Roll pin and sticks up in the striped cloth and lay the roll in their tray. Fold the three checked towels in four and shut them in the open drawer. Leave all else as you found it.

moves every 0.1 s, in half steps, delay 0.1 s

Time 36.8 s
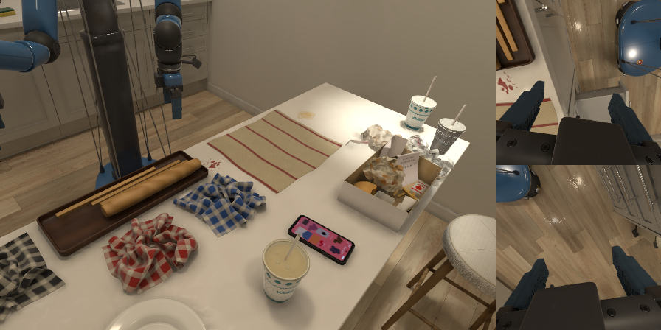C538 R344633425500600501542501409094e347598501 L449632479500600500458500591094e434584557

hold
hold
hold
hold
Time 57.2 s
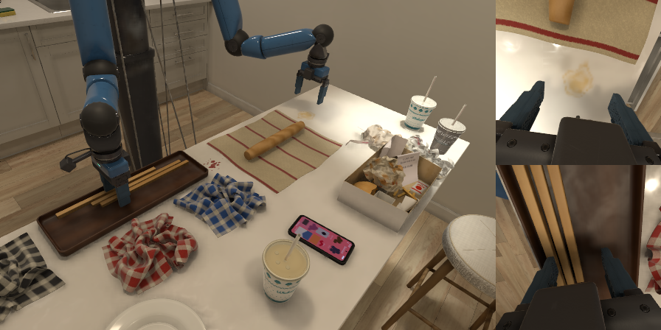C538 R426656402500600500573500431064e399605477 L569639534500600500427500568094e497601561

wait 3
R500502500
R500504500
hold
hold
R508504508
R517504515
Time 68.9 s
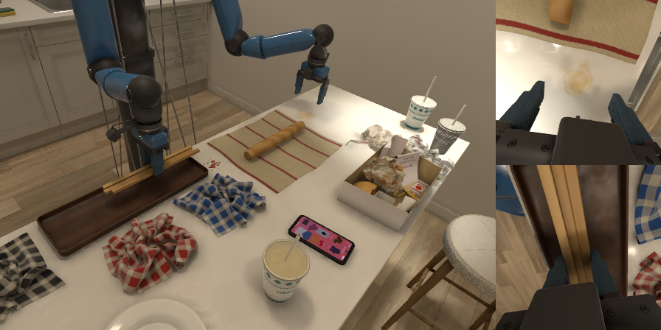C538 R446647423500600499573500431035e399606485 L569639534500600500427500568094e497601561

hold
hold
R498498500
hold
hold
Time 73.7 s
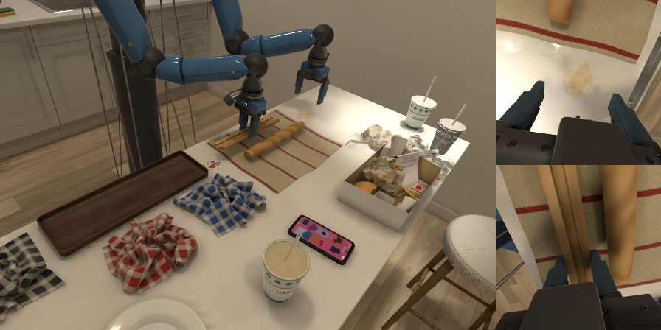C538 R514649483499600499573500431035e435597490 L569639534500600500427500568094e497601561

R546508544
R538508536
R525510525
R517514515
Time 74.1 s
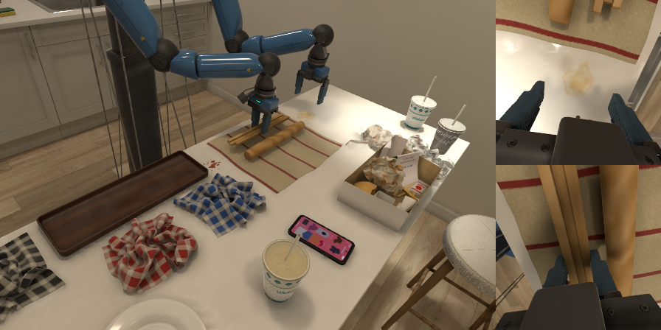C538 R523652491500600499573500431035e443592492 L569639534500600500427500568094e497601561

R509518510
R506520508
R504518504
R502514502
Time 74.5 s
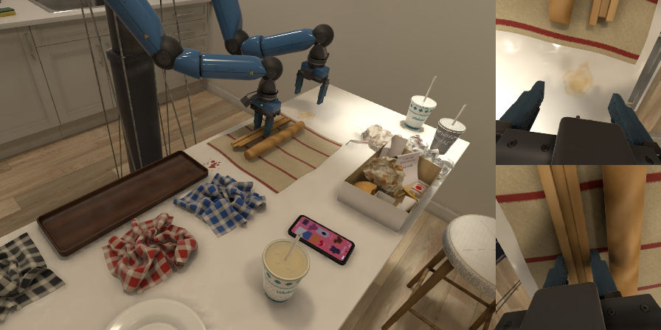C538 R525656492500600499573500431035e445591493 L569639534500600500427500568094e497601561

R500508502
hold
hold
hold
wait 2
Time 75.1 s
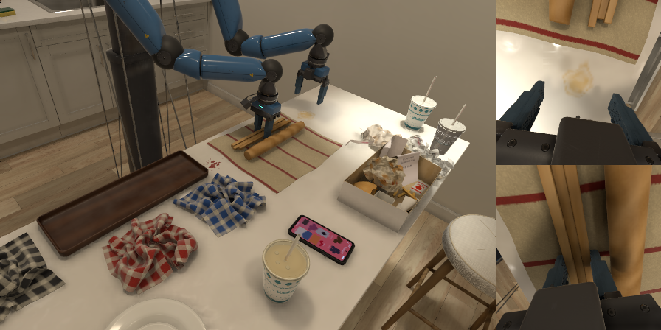C538 R524657492500600499573500431035e445591493 L569639534500600500427500568094e497601561

hold
R498498500
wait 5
R500502500
R500506500
R500508500
R500508500
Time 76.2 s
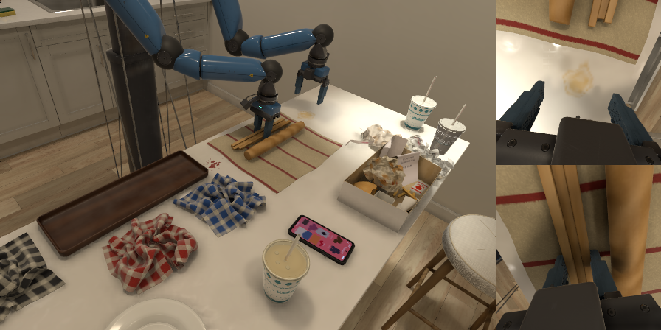C538 R524658492500600499573500431035e445591493 L569639534500600500427500568094e497601561

R500508500
R500508500
R498500500
hold
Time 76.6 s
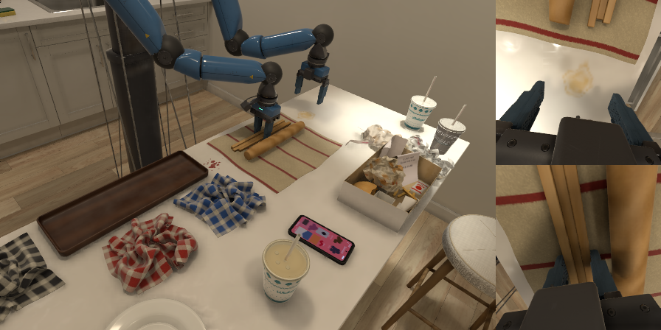C538 R525659492500600499573500431035e445591493 L569638534500600500427500568094e497601561

hold
hold
hold
hold
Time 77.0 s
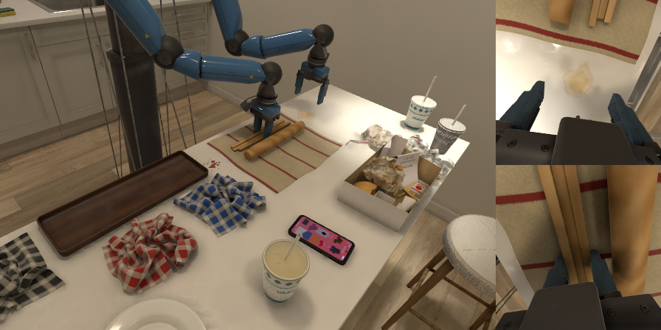C538 R524659492500600499573500431035e445591493 L569639534500600500427500568094e497601561

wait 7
R500500500500500500514
R500500500500500500509
hold
hold
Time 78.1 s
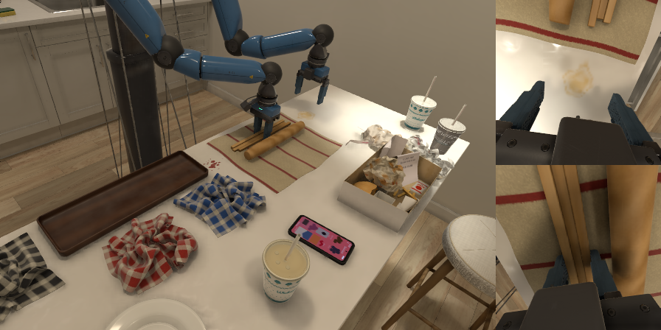C538 R525659492500600499573500431041e445591493 L569639534500600500427500568094e497601561

hold
hold
hold
hold
R500486500 L480504495500500500460
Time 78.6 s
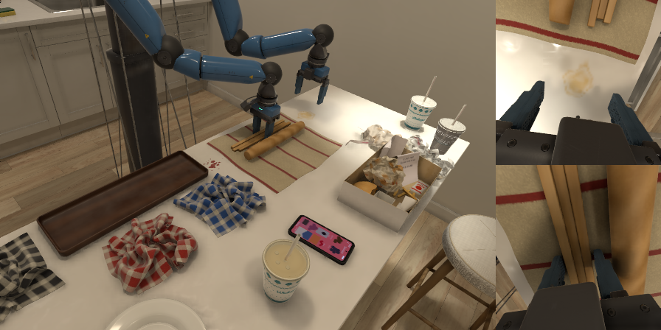C538 R524659492500600499573500431044e445591493 L569639534500600500427500568094e497601561

R498474500 L455510488500500500460
R496466500 L433516482500500500460
R490464499 L421518476
R475474491 L421522478500500500465
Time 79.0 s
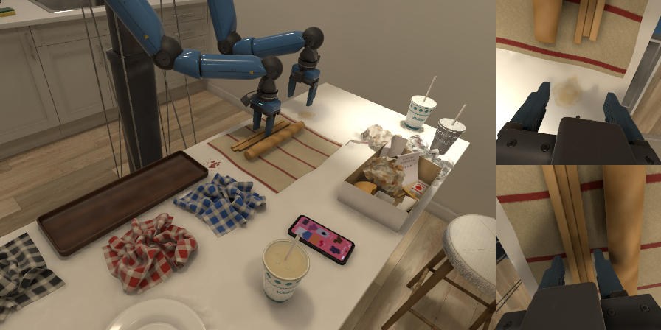C538 R524653492500600499573499431044e444592493 L556642530500600501427500568064e486604563

R455490482 L427524480
R426498472 L437526481
R410498467 L447526485
R414500469 L457526486
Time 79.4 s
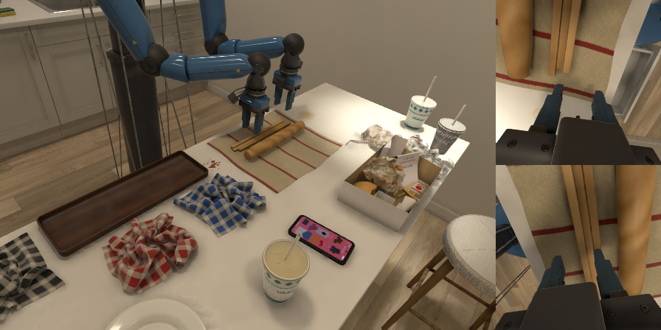C538 R512651488500600499573499431044e434597492 L543647526500600501427500568043e477606566

R428504474 L465526488
R447514481 L471530492
R463522488 L480530495
R478522493 L488524497
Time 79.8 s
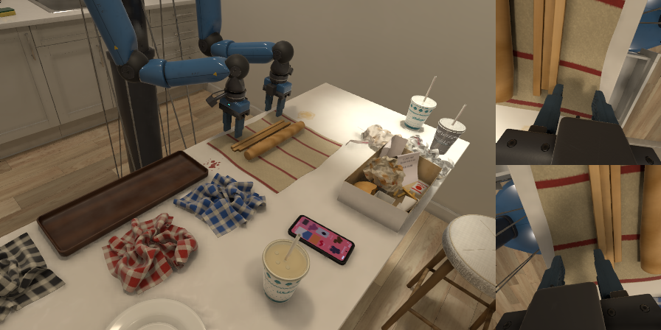C538 R497653482500600500573499431044e419603491 L535653524500600501427500568043e471607569

R488518495 L494518498
R494510496 L498510498498500500500
hold
hold
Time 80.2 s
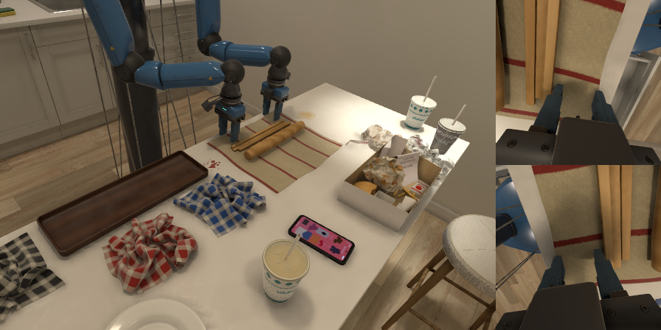C538 R495656482500600499573500431044e416604491 L534656523500600500427500568043e470607570

R500504500 L498504500
R500510500 L500508500
R500512500 L500510500
R500512500 L500510500
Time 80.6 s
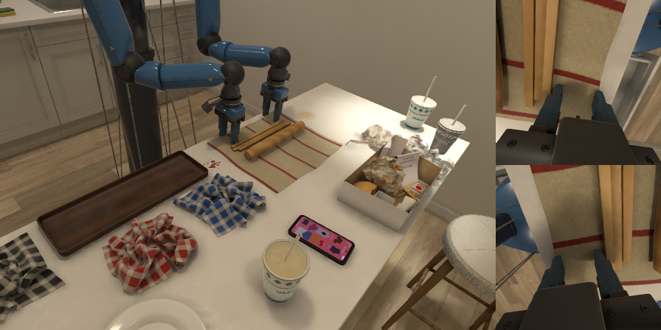C538 R495658482500600499573500431044e416604491 L534658523500600500427500568043e470607570

hold
hold
hold
R500502502 L500502502
R500504502 L500506502
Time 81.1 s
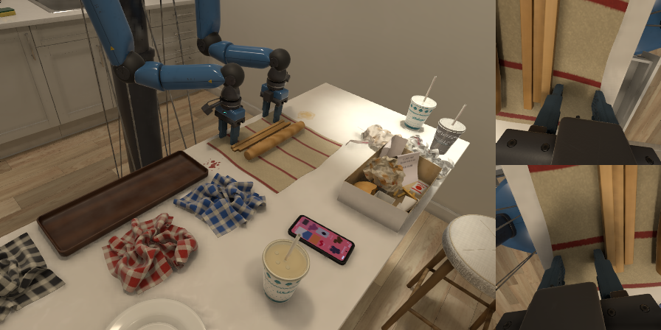C538 R495659482500600499573500431044e416604491 L534659523500600500427500568043e470607570

R500506500 L500508500
R500506500 L500508500
R500508500 L500512500
hold
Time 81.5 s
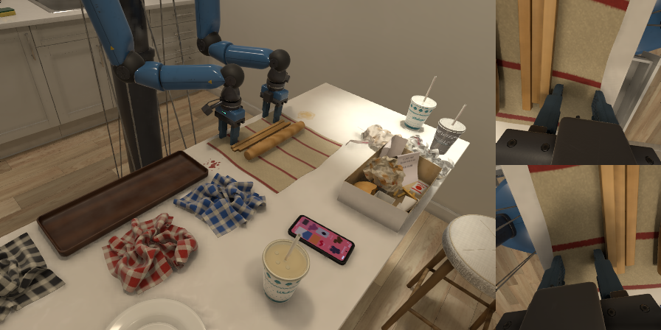C538 R495659482500600499573500431044e416604491 L534659524500600500427500568043e470607570

R500506500500500500493 L500512500500500500494
L500510500
hold
R500508500500500500504
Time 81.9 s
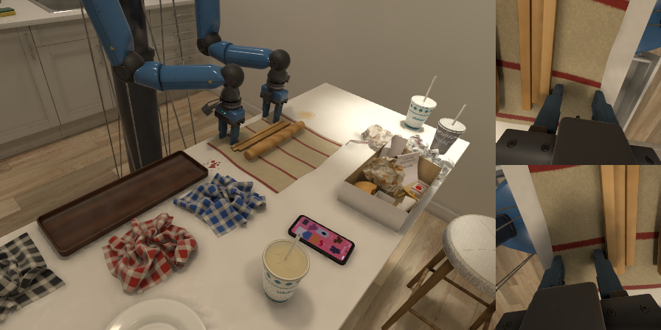C538 R495660482500600500573500432040e416604491 L534659524500600500427500568038e470607570

R500506498 L500508500
hold
R502506498500500500496 L502508498500500500495
R502506496 L502510498
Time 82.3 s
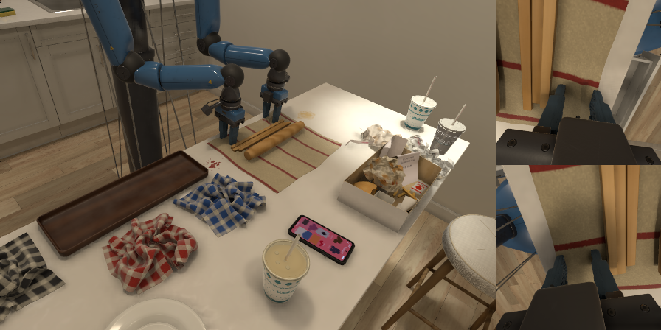C538 R495660482500600500573500431037e416604491 L534659524500600500427500568033e470607570

R504506496498500500490 L504510496500500500495
R506506496498500500490 L506508496
R506506494500500500490 L506508496498500500494
R506508494500500500496 L506508494
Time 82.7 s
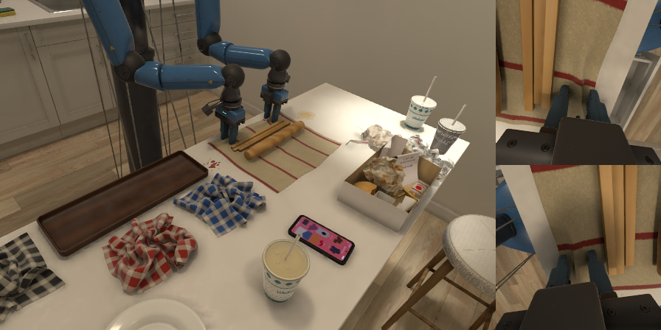C538 R495660481500600500573500431027e417604490 L535659523500600500427500568023e471607569

R504506496498500500490 L506510494500500500496
R504506496498500500490 L506508496
R506506496500500500495 L506508496500500500494
R506506494 L508508496
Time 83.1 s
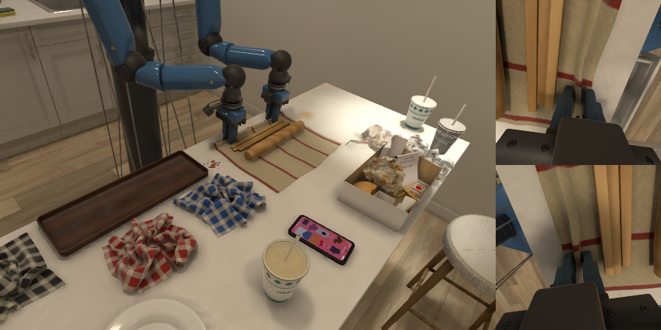C538 R496660481500600500573500431014e417604490 L535659522500600500427500568014e471607569

R506506494500500500496 L506510496500500500496
L506510496
R504506496500500500497 L506510496500500500497
R506506494 L506508496
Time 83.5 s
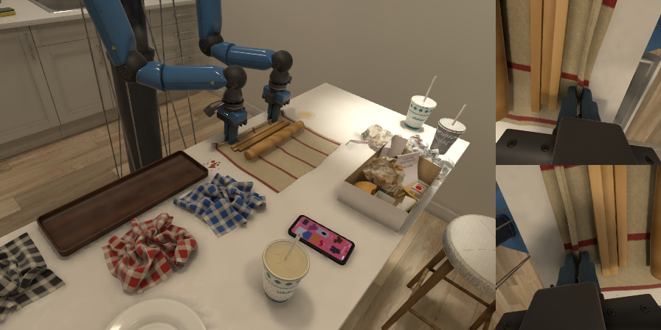C538 R497660480500600500573500431007e418603490 L536659522500600500427500568008e472607568

R506506494 L506510496
R506506496 L506510494
R506506496 L506510494
R506506494 L506510496
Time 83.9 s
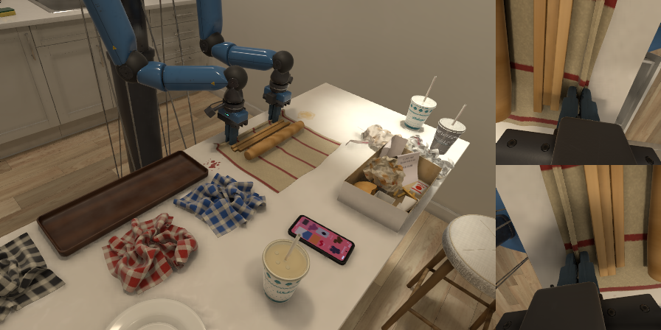C538 R498660479500600500573500431007e419603490 L537659521500600500427499568008e473607567

L506510496
hold
R502508498
hold
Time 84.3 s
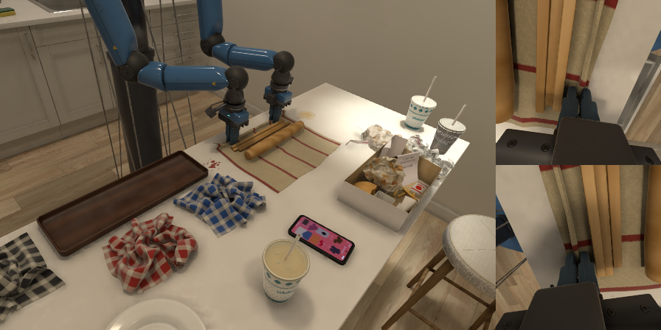C538 R498660479500600500573500431007e419603489 L537659520500600500427500568008e474607567

hold
R502500496 L506502498
R504490494 L508492496
R510478491 L510480491
R511470489 L511472489
R513468485 L515470487
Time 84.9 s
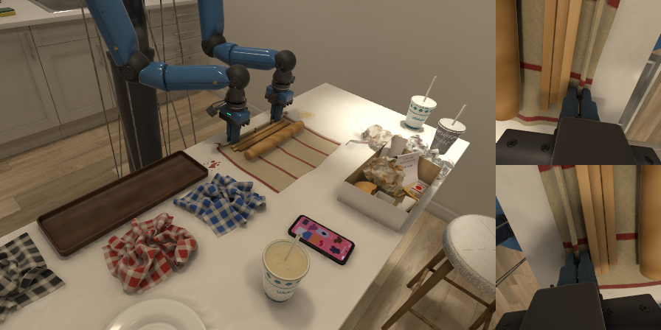C538 R500656477500600500573500431007e421603489 L539657519500600500427499568007e475606566

R517472483 L517472483
R521476481 L521476479
R525480477 L525478477
R527482475 L527482477
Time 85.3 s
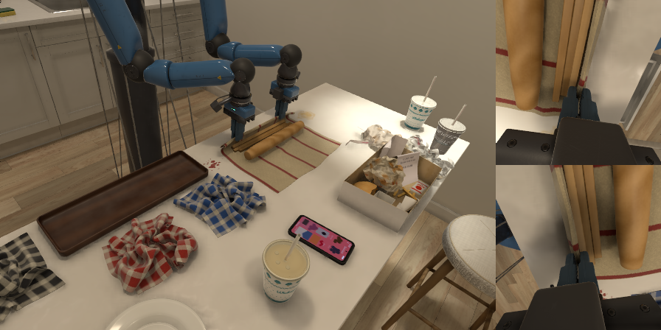C538 R504650473500600500573500431007e426601487 L543651515500600500427500568007e481605561

R525484477 L527486477
R525486477 L525486477
R525486477 L525486477
R525488475 L525488475
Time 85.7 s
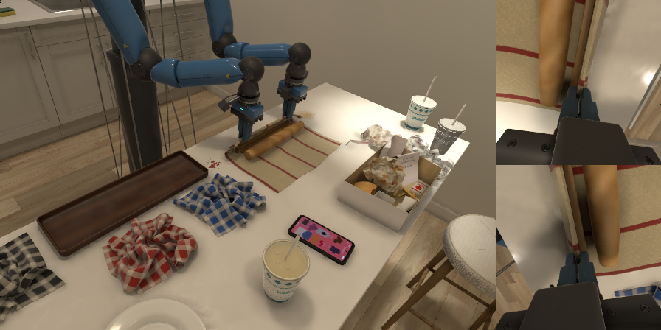C538 R509648469500600500573500431007e431598485 L548648511500600500427499568007e486604558

R525492475 L527490475
R527494475 L529494474
R529496474 L527498475
R527500475 L527500475
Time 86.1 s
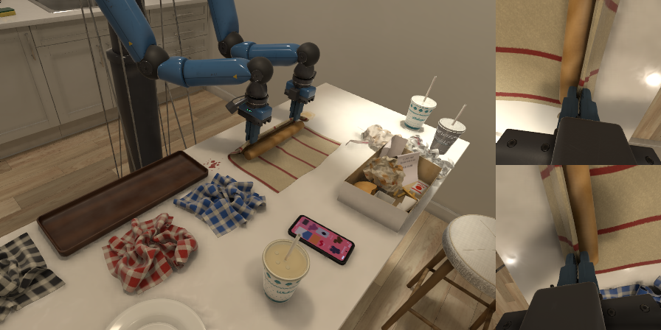C538 R515645462500600500573500431007e439594481 L555646504500600501427499568007e493600551

R525500475 L527498477
R521498479 L521498481
R515498487 L513500487
R508500494 L508498494
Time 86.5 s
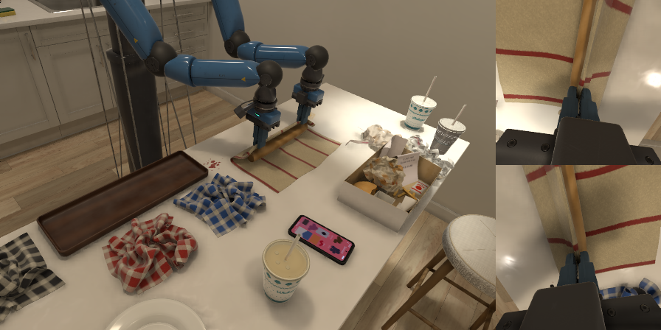C538 R521645457500600500573500431007e444590479 L560646499500600501427499568007e498598548

hold
L500498500
hold
hold
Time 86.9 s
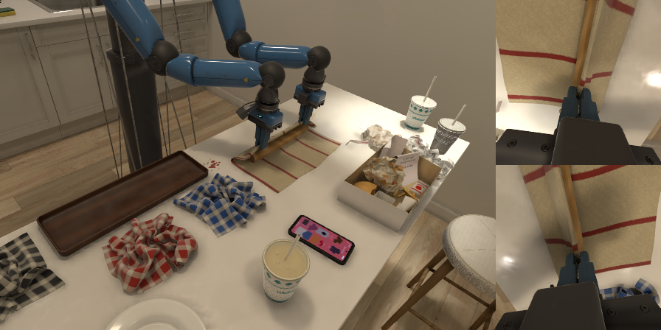C538 R521645457500600500573500431007e444590479 L561646499500600500427499568007e498597547

hold
hold
hold
hold
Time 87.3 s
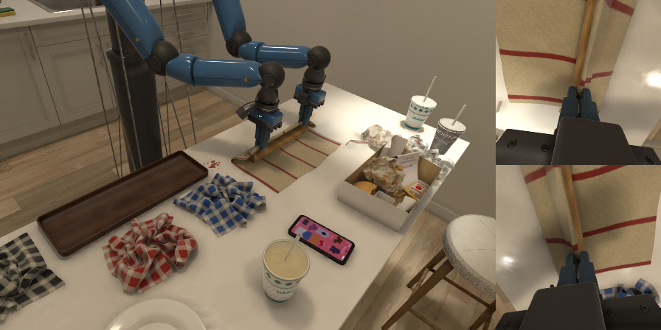C538 R521646457500600500573500431007e444590479 L561646499500600500427500568007e498597547

hold
hold
hold
hold
